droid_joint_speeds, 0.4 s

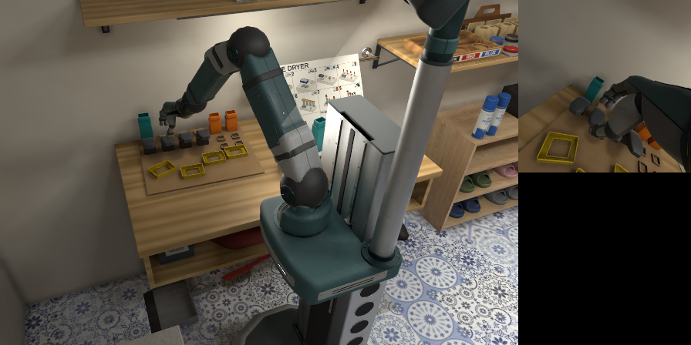R joints 72 32 107 -10 21, 285 -594 967, 28 -18 -94, 3 -98 20, 48, tips 15 16 124, 24 78 125, 6 78 125. Torso joints 628. Base. Camera 447 668 1751, -29 -73 -62, -93 36 1

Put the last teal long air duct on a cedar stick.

[0.00, 0.00, 0.00, 0.00, 0.00, 0.50, 0.000, 0.000, 0.000, 0.000, 0.000, 0.000, 0.000, 0.000, 0.000, 0.000, 0.183, 0.000, 0.001]
